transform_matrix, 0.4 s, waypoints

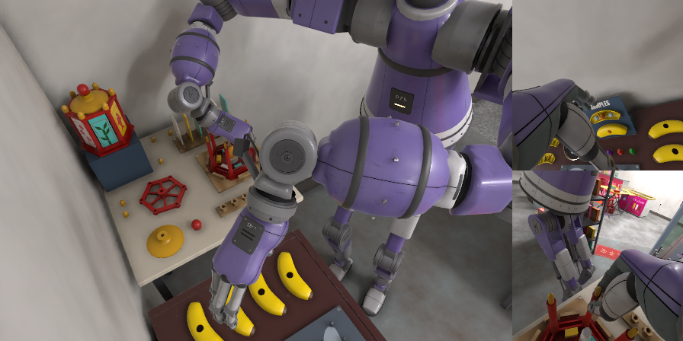R 228 -334 915, -34 -5 -94, -13 99 0, 0, tips 16 37 124, 16 59 125, 7 45 63, -10 43 56. L 605 -7 1113, 0 0 -100, -100 0 0, 96, tips 15 12 123, 21 -106 124, 4 -106 125, -13 -107 122. Base. Camera 759 192 1632, -48 -46 -75, -61 79 -8
right matrix: -0.932 -0.135 -0.337 0.228 -0.126 0.991 -0.047 -0.334 0.340 -0.001 -0.940 0.915; gripper: 0.000; thumb: 0.016 0.037 0.124; index: 0.016 0.059 0.125; middle: 0.007 0.045 0.063; ring: -0.010 0.043 0.056
left matrix: 0.001 -1.000 -0.001 0.605 -1.000 -0.001 0.000 -0.007 0.000 0.001 -1.000 1.113; gripper: 0.096; thumb: 0.015 0.012 0.123; index: 0.021 -0.106 0.124; middle: 0.004 -0.106 0.125; ring: -0.013 -0.107 0.122
base: 0.000 0.000 0.000

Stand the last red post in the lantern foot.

right matrix: -0.934 -0.129 -0.332 0.228 -0.120 0.992 -0.047 -0.334 0.336 -0.004 -0.942 0.915; thumb: 0.018 0.048 0.120; index: 0.017 0.048 0.122; ring: -0.010 0.042 0.056
